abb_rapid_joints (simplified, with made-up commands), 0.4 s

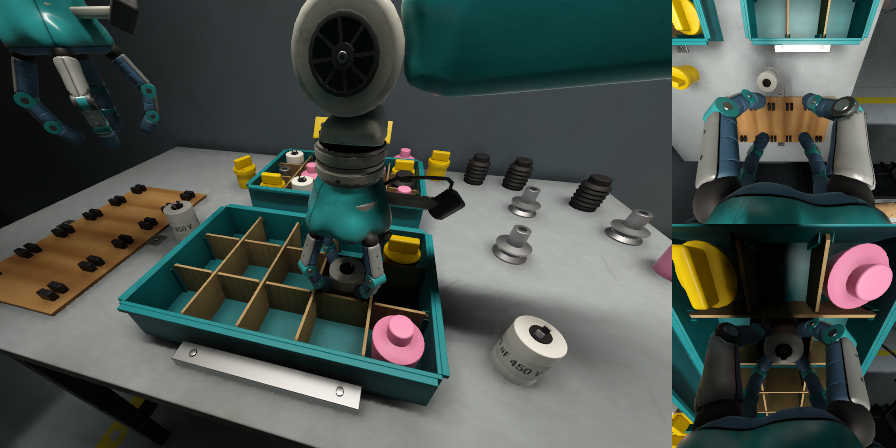R joints 77 8 -81 85 75 -83 -45, 359 60 62, 0 0 -100, -72 69 0, 40, tips 0 -28 122, 28 0 123, 0 26 123, -27 0 123. L joints 69 85 -68 118 -85 82 -85, 391 362 198, 0 0 -100, -69 -72 -1, 56, tips 0 35 123, 35 0 123, 0 -35 123, -34 0 123. Torso joints 525. Base. Head 14 37. Camera 161 22 283, 78 20 -60, 25 -97 0
T_ROB_R: MoveAbsJ [76.6,8.4,-80.7,84.8,75.0,-82.8,-45.0], v10, fine, tool0;
T_ROB_R: g_MoveTo 40.4;
T_ROB_R: Set_thumb [0.0,-27.6,122.4];
T_ROB_R: Set_index [27.5,0.0,123.4];
T_ROB_R: Set_middle [0.0,26.2,123.0];
T_ROB_R: Set_ring [-27.0,0.0,123.5];
T_ROB_L: MoveAbsJ [69.0,84.9,-68.2,118.3,-85.3,82.4,-85.0], v10, fine, tool0;
T_ROB_L: g_MoveTo 56.0;
T_ROB_L: Set_thumb [0.0,34.8,123.5];
T_ROB_L: Set_index [34.7,0.0,123.1];
T_ROB_L: Set_middle [0.0,-34.7,123.1];
T_ROB_L: Set_ring [-34.5,0.0,123.3];
Set_torso [525.1];
Set_base [0.0,0.0,0.0];
Set_head [14.4,36.7];

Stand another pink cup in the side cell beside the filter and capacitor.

T_ROB_R: MoveAbsJ [79.5,14.2,-78.5,90.7,78.7,-84.9,-44.7], v150, fine, tool0;
T_ROB_R: g_MoveTo 81.0;
T_ROB_R: Set_thumb [0.0,-47.6,123.6];
T_ROB_R: Set_index [47.2,0.0,123.4];
T_ROB_R: Set_middle [0.0,47.0,123.0];
T_ROB_R: Set_ring [-47.7,0.0,123.5];
T_ROB_L: MoveAbsJ [69.2,84.8,-68.2,118.3,-85.1,82.6,-84.9], v10, fine, tool0;
T_ROB_L: g_MoveTo 55.8;
T_ROB_L: Set_thumb [0.0,34.2,122.9];
T_ROB_L: Set_index [34.9,0.0,122.6];
T_ROB_L: Set_middle [0.0,-34.8,123.0];
T_ROB_L: Set_ring [-34.7,0.0,122.8];
Set_torso [523.8];
